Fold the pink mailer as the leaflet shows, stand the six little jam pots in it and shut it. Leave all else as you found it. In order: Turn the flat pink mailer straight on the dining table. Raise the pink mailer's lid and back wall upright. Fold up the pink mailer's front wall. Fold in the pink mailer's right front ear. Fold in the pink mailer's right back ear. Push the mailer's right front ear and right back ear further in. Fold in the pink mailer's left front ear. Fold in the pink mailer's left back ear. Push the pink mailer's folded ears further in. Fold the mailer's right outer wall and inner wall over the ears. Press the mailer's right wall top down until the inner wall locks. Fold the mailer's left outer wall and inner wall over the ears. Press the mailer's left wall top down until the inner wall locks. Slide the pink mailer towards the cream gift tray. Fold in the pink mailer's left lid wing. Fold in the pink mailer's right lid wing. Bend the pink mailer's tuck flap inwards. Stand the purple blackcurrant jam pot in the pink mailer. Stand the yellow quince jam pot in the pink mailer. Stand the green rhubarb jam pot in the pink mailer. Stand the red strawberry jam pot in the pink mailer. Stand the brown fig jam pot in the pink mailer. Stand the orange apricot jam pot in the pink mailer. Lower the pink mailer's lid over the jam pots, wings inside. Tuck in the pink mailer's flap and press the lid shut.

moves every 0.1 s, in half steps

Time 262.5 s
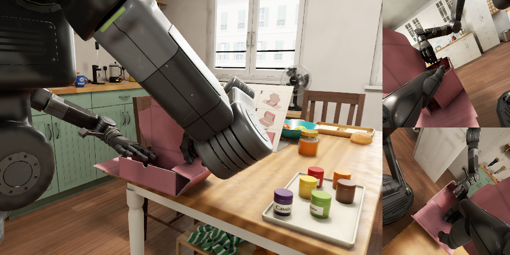C513 R505567438501600506409499541028t515525624i521565625m504569625r488570622l473572609e517529354 L451588467529587460424546546028t551395574i526360601m504346601r483355598l460379587e364518470

R502526499i500515503m500503502 Lt502500500
R502518499i500516503 Lt503501500l500499497
R501512498 Lt500499500l500498496
R501506498i500516502 Lt499500500l500497495
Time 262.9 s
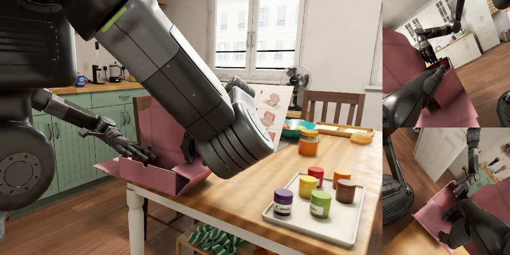C513 R506567438502600505409500541030t515525624i521568626m504572626r488570622l473572609e517529354 L452588467529587460424546546027t554395574i526360601m504346601r483355598l460379587e364519470

R498504499 Lt498499500l500497494
Rm501500500 Lt499500500l499496493
Rm501499499 Lt497499500l499496492
Ri501512500m500498499 Lt499500500l499496492
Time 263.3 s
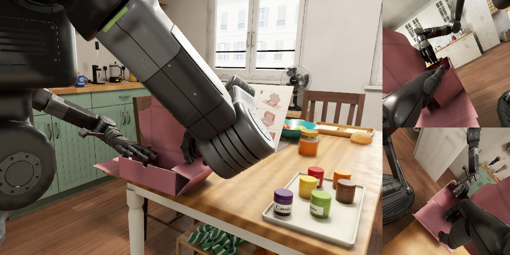C513 R506567438503600505409500541032t515525624i521571626m504571626r488570622l473572609e518529354 L452588467529587460424546546027t551394574i526360601m504346601r483355598l460375583e364518470

Ri501511500m500498499 Ll499497493
Ll499497493
Ri501508501 Ll499497493
Rt500495500i500512500m500504500r500504500l500504500 Ll499497493
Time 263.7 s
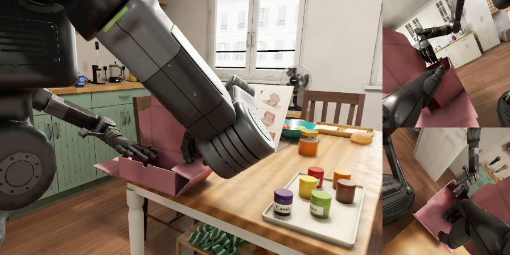C513 R506567438503600505409501541032t515525624i521573626m504570625r488570622l473572609e518529354 L451588467529587460424546546027t551395574i526360601m504346601r483355598l460373579e364518470

Rt500491500i500518499m500509500r500509500l500509500 L501504496t500500501l499497493
Ri500518499 L502504492497498503500l499498494
Ri500516499 L505504491t500501501l499499495
R498506499502500501500i500512500 L505504491497498503500
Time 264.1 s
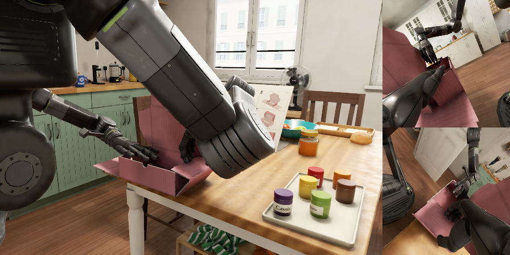C513 R506567438503600505409500541049t515516624i521583624m504578625r488579622l473581609e518529354 L452588466528587460423546545027t550395574i526360601m504346601r483355598l459371575e364519470

R504504495512502503500 L505504491495498503500
R511502491524504509500i500508501 L505502491t499499500l500502502
R516500488531504515500i500505501 Lt499499500l500503504
R520500487532504518500i500498500 L502504494l500503505
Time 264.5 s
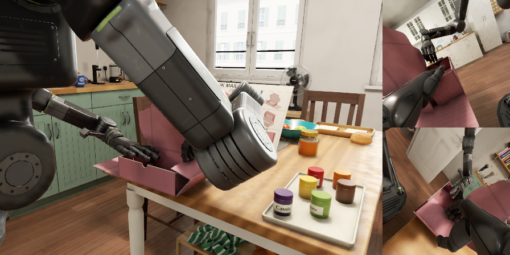C513 R508567437495598520410487542054t515516624i521590626m504579625r488579622l473581609e517531348 L453588465528586459423546543027t550394574i526360601m504346601r483355598l459373576e364519470

R518506489529500523500i500490500 Lt501501500l501502504
R515514490525496528500i500489500 Lt502501500l501502504
R514516494522494531500i500491500 Ll501502504
R514516496522494531500i500493500
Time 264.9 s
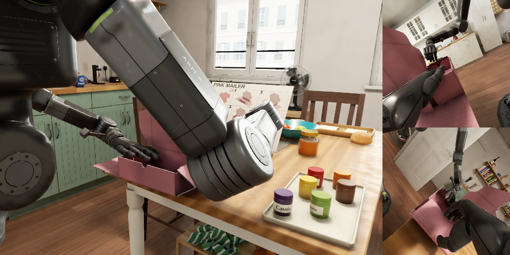C513 R511569436477591536414464536049t515516624i521580626m504579625r488579622l473581609e514533343 L453588465528586459423546543027t551395574i526359601m504346601r483355598l460375581e364519470

R509516498523494530500 Ll500501503
R502516501523494530500
R497514503521494529500 Ll500501502
R489514509519494528500i500501500 Lt500500501
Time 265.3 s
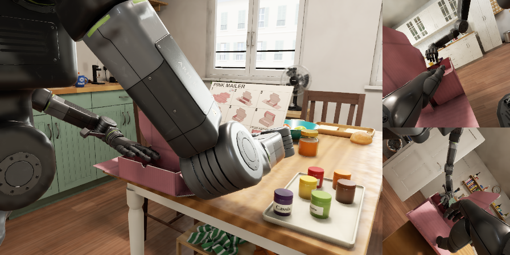C513 R511571436459578547422443526049t515514624i521576626m504579625r488579622l473581609e512535347 L453588465528587459423546544027t552395574i526359601m504346601r483355598l460376584e364519470

R475508520t500502501i500502500 Ll500501502
R463500527503498505500 Lt499500500l500501502
R459492527491500489500 Lt499500500
R464490523485504479500e492508491 Lt500501500
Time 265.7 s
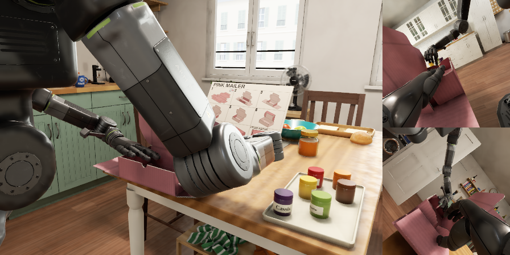C513 R504571441457578547422442525048t515516625i521578626m504579625r488579622l473581609e509536350 L453588465529587459423546544027t551395574i526359601m504346601r483355598l460377585e364519470

R477490514489504482500 Lt500501500
Lt499500500
hold
hold
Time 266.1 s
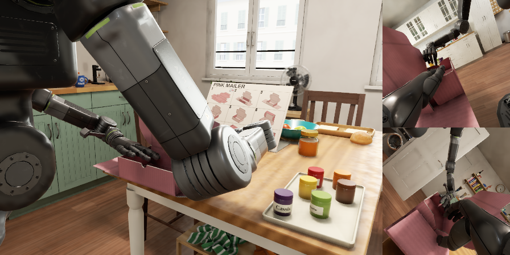C513 R502571442463582544419448528047t515516625i521578626m504579625r488579622l473581609e509537349 L453588465528587459423546544027t551395574i526359601m504346601r483355598l460377585e364519470

Rt500500499 Lt499499500l500500499
Rt500499499 Ll500501500
R501490496 Lt498499500l500500499
R504476493 Lt499500500l500499498
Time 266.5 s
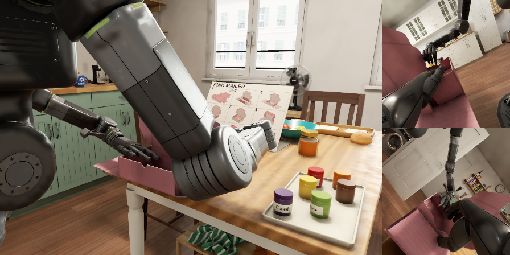C513 R503570441463582544419448528048t515516624i521578626m504579625r488579622l473581609e509536349 L453588465528587459423546544027t550394574i526359600m504346601r483355598l461379588e364519470

R509464490 Ll500499497
R514458487 Ll500498496
R520458481 Ll499497495
R528460475 Ll499496493
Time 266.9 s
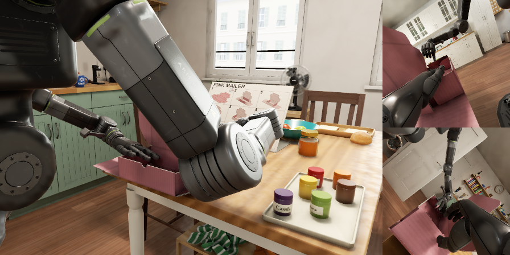C513 R506562438463582544419448528048t515515624i521578626m504579625r488579622l473581609e511535346 L453588465528587459423546544027t550394574i526359600m504346601r483355598l461378587e364519470

R536470469 Lt499500500l499496493
R541480468501500502500 Ll499496492
R533490472 Li500501500l499496492
R517496484501498502500 Lt500500501l498496492
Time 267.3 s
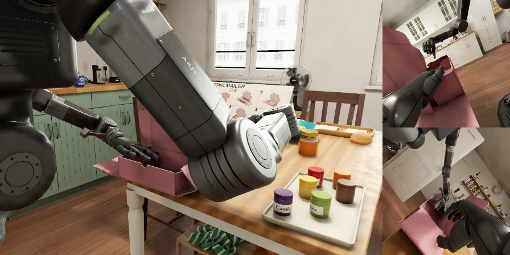C513 R512559433462581545420447528048t515515624i521578626m504579625r488579622l473581609e515533342 L453588465528587459423546544026t549394574i526361602m504346601r483355598l460374582e364519470

R506500495 Li501497496l499497493
Ll499497493
Ll499497493
Lt500501500i500496495l499497493
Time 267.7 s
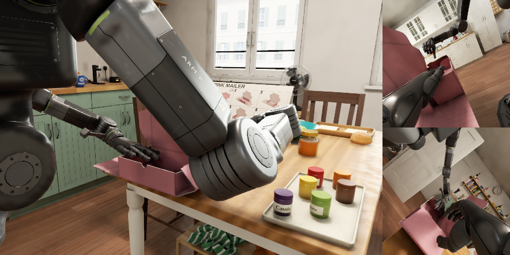C513 R513559433461581545420447527048t515515624i521578626m504579625r488579622l473581609e515532342 L453588465528587459423546544026t550394574i527360601m504346601r483355598l459372578e364519470

Ll499498494
R498508491501500502500 Lt500500501l499499495
R497524476506500508500 Lt500499500l500499497
R496540465509498513500 Ll500500497
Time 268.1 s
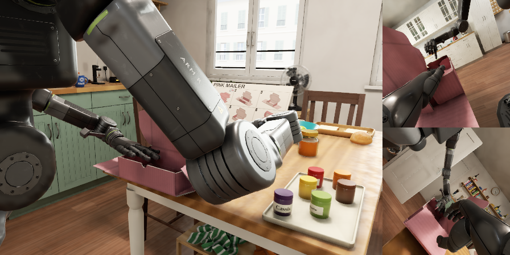C513 R512562430459578547422444526048t515515624i521578626m504579625r488579622l473581609e514533341 L453588465528586459423546544027t551394574i526359601m504346601r483355598l459371577e364519470

R494548463510498515500 Lt501501500l500500497
R495550474509496513500e477514501 Ll500500497
R496550484507498510500 Lt502502501l500500497
R492542500505498506500 Lt499500501
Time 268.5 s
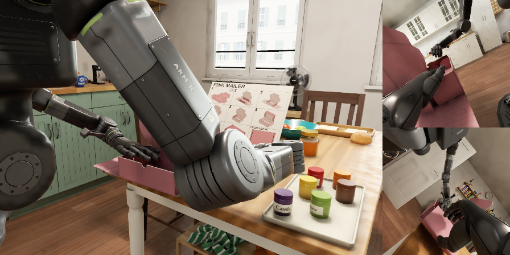C513 R511571426452572550426436521048t515515624i521578626m504579625r488579622l473581609e510536340 L453588465528586459423546543028t552395574i526359601m504346601r483355598l459372575e364519470

R487530509 Ll500502502
R479516515499498502500 Lt498499500l501503504
R477506516 Ll501503505
R473496519500500500500 Ll501502504
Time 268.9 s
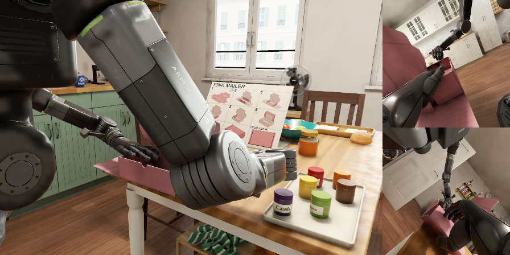C513 R507574428450571550427435520048t515515624i521578625m504579625r488579622l473581609e509537343 L453588465528586459423546544027t550394574i526359601m504346601r483355598l460375579e364519470

R473486521i500501500 Ll500501503
R472482525497502495500 Ll500501503
R475482530495502490500t500501501
R478484533490504485500 Ll500501502
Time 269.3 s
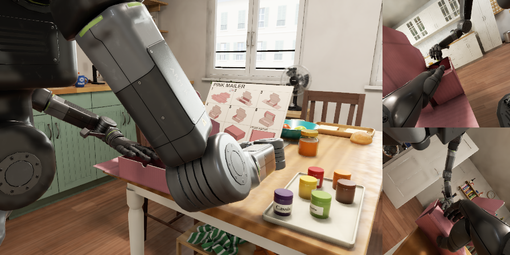C513 R503571433454574549424438522050t515514624i521579626m504579625r488579622l473581609e507538343 L453588465528587459423546544027t550394574i526359601m504346601r483355598l460375582e364519470

R479486536487504480500 Ll500501502
R483490530487504481500 Lt500501501l500502503
R491494518 Ll500501501
R496498505497502497500 Ll500501502
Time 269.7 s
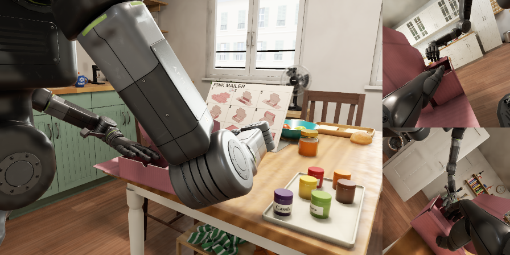C513 R500570438463582544419448528050t516514625i521579626m504579625r488579622l473581609e508537344 L453588465528586459423546544027t550395575i526359601m504346601r483355598l460377584e364519470

Rt499503499 Ll500501501
Lt500499500
Ll500500499
Ll499500500
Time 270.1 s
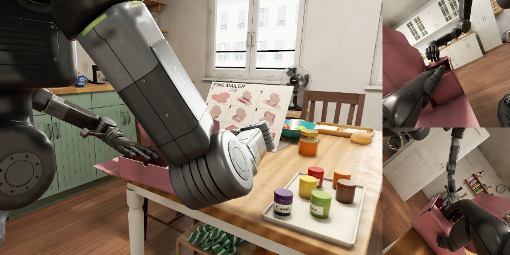C513 R500570438463582544419448529049t515515624i521579626m504579625r488579622l473581609e508537344 L453588465528587459423546544027t551394575i526359600m504346601r483355598l460377585e364519470

Rt499502500 Ll500501501
R499500502499500498500 Lt501500500
R493502508491500487500 Ll500500501
R489502518483502474500 Ll500499500
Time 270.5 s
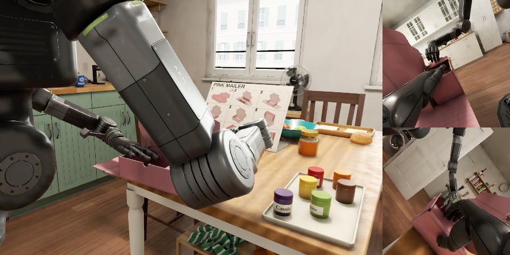C513 R500571438467585541417453530049t515515624i521579626m504579625r488579622l473581609e508537344 L453588465529587459423546544027t553395574i526359600m504346601r483355598l460377586e364519470

R485502523479502467500e509492517
R487504523477504466500 Lt501501500i500501500l500499499
R488508519479506467500 Ll501500500
R491512516479506467500 Lt503501500i500497495l500500499
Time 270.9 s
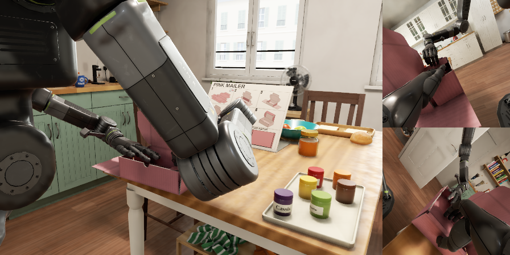C513 R498573442489595528410478539050t515514624i521579626m504579625r488579622l473581609e511535348 L453588465528587459423546544026t553395574i526362604m504346601r483355598l460377585e364519470

R494522513480506467500i500499500 Lt502501500
R499530512481506472500t499503500 Lt502501500
R500524506489504482500 Lt502501500
R501512502 Lt501500501i501497496l500501501
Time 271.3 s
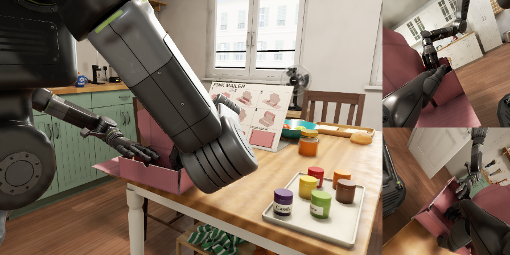C513 R499577444505598518410497543048t514516624i521578625m504579625r488579622l473581609e511534352 L453588465528586459423546544029t556396574i526359601m504346601r483355598l460377584e364519470

Lt503501501
R501502498500500500500t500502500 Lt500500501
Lt501501500l500501501
R502502499t501500500m500495500r500495500l500496500 Lt499500500l500501502
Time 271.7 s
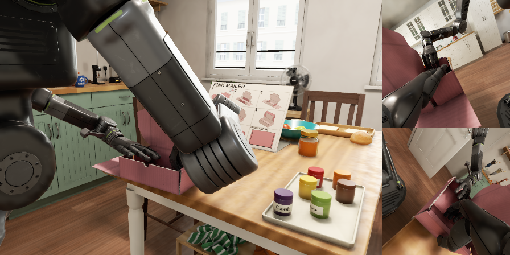C513 R499577443505598518410497543048t514516624i521579625m504578625r488579622l473581609e511534352 L453588465528587459423546544030t559397574i527359601m504346601r483355598l460378586e364519470

R505504497499502498500 Lt497499501
R509506498497504497500m500495500r500495500l500496500 Lt494498501l500500501
R511508497t500503500i500498500m500499500r500497500l500496500 Lt499500501l500499499
R516510496497504497500t500507499i500496499m500498499 Ll500501500
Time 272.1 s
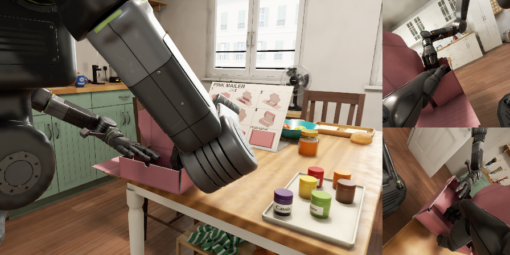C513 R499578443506598517410498544046t515517624i521579625m504577625r488573622l473575609e511534352 L453588465528587459423546544028t555396575i527359601m504346601r483355598l460378587e364519470

R516512496497504495500t500507499 Ll500500499
R518514495497504495500 Lt501500500
R518514495497504495500t501503500i500495500m500496500 Ll500497496
R516516494 Lt501500499l499497495
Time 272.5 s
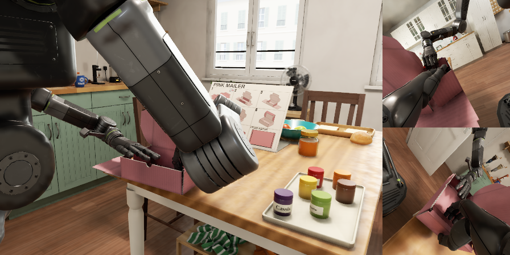C513 R501578443508598516411500546043t515521624i521579625m504578625r488572622l473574609e512534352 L453588465528587459423546544029t557396575i527359601m504346601r483355598l461379588e364519470

R512514495 Lt499500500l499497495
R512514495 Lt499500500l499498495
hold
Lt499500500l500499496
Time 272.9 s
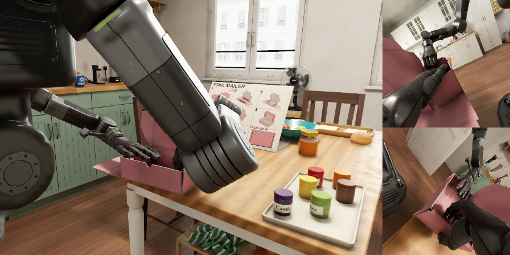C513 R501579443508598516411500546042t515522624i521579625m504578625r488572622l473574609e512534352 L453588465528587459423546544028t555396574i527359601m504346601r483355598l460377584e364519470

Ll499497495
Rm500494499 Lt501500500l500499499
Rm500495499 Lt502501500l500501501
Lt501500500l500502503
Lt499500500
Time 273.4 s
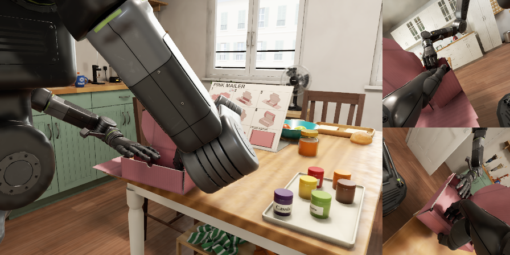C513 R502579443508598516411500546042t515521624i521579625m504578625r488572622l473574609e512534351 L453588465528587459423546544029t556396574i527359601m504346601r483355598l460377583e364519470

Ll500501502
hold
Rt500501500 Lt499500501
Ri500497500m500496499 Lt500500501l500498498
R507506498499498498500i500499500m500499500 L501502498l500498498
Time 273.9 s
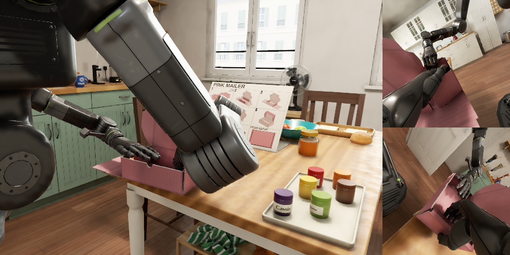C513 R502579443508598516411500546042t515521624i521579625m504578625r488572622l473574609e512534352 L453588465528587459423546544028t555396574i527359600m504346601r483355598l460377583e364519470

R504502499498494499500t500499500i500501500m500501500r500501500l500501500 L501500498
R504496501500492500500i500501500m500501500r500502500l500502500 L501498498i500501500
R501492502501490502500t500498500i500501500m500502500r500502500 L500498500l500500501
R499490504501490502500m500501500 Li500497495
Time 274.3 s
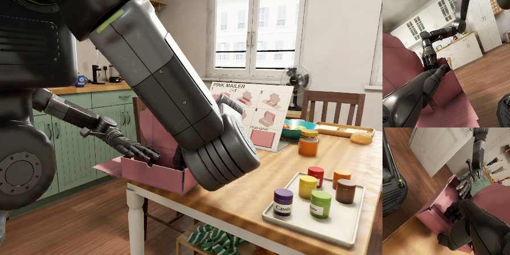C513 R502578443507598516409499542046t515520624i521581625m504580625r488574622l473576609e512533353 L453588465528586458423546544027t555396575i526362603m504346601r483355598l460375582e364519470

R497488503501490502500l500501500 L498498499t501500500l500502503
R495490503m500499500 Ll501504505
hold
R498496499
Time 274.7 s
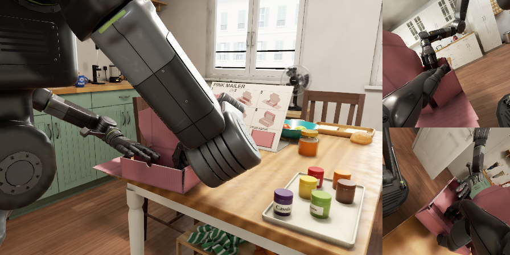C513 R501577444505598517408498538048t516518624i521581625m504579625r488574622l473576609e513532354 L453588465528586458423546543029t556396574i526359601m504346601r483355598l461378587e364519470

Ll500501501
Rt499502500
hold
Rt499503500 Ll500499499
R499498498t499503499
Ri500499501 Ll500498498
Rt499503499
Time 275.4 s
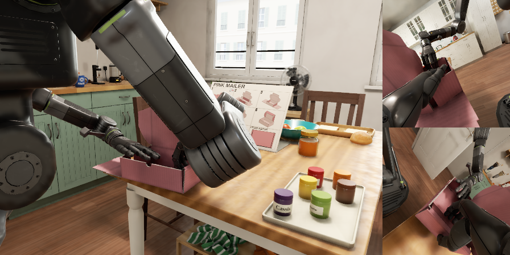C513 R501576444505598517408498538047t515518624i521581625m504579625r488574622l473576609e513532354 L453588465528586458422546543029t556396574i526359601m504346601r483355598l461378586e364519470

Ll499499499
Rt500503500 Lt499500500l499499499
Ll499499498
Rt500500501m500495500r500495500l499496500 L501498498l500500499
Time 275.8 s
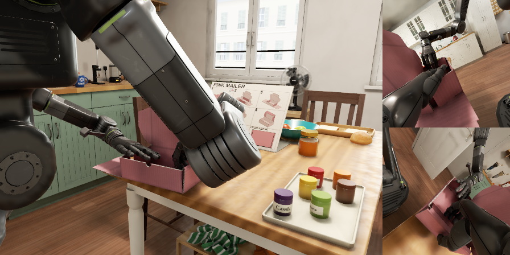C513 R501576444505598517408498538047t515518624i521581626m504579625r488574622l473576609e513532354 L453588465528586458422546543029t555396574i526359601m504346601r483355598l460377585e364519470

R502502499t500499500 Lt499500500
R505504497499502498500m500495500r500495500l500496500 L501496498t498499500
R509506498t500505499i500498499m500500499r500503500l500502500
R509506496499504496500t500509499i500496499m500499499
